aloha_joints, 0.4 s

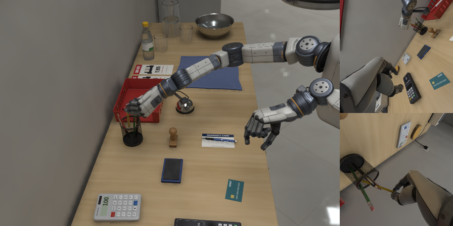R joints 55 65 -52 73 32 -34 -48, 602 -532 187, 49 -83 -26, 78 55 -31, 0, tips 15 37 125, 16 55 126, 7 44 65, -10 41 58, -22 41 53. L joints 94 21 -84 116 44 -73 44, 453 -77 242, 47 5 -88, -59 77 -26, 19, tips 15 -23 125, 15 -70 126, 6 -44 74, -10 -40 66, -21 -39 60. Torso joints 646. Camera 1027 299 888, -46 -63 -63, -78 63 -5
[1.640, 0.362, -1.463, 2.030, 0.763, -1.274, 0.774, 0.19, 0.015, -0.023, 0.125, 0.015, -0.070, 0.126, 0.006, -0.044, 0.074, -0.010, -0.040, 0.066, -0.021, -0.039, 0.060, 0.960, 1.139, -0.908, 1.280, 0.560, -0.594, -0.835, 0.00, 0.015, 0.037, 0.125, 0.016, 0.055, 0.126, 0.007, 0.044, 0.065, -0.010, 0.041, 0.058, -0.022, 0.041, 0.053, 0.646]

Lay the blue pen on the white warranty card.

[1.640, 0.362, -1.464, 2.030, 0.762, -1.275, 0.774, 0.20, 0.015, -0.024, 0.125, 0.015, -0.070, 0.126, 0.006, -0.044, 0.074, -0.010, -0.040, 0.066, -0.021, -0.039, 0.059, 0.876, 1.233, -0.851, 1.370, 0.539, -0.492, -0.705, 0.00, 0.016, 0.045, 0.122, 0.017, 0.047, 0.124, 0.007, 0.044, 0.065, -0.010, 0.041, 0.057, -0.021, 0.041, 0.053, 0.646]
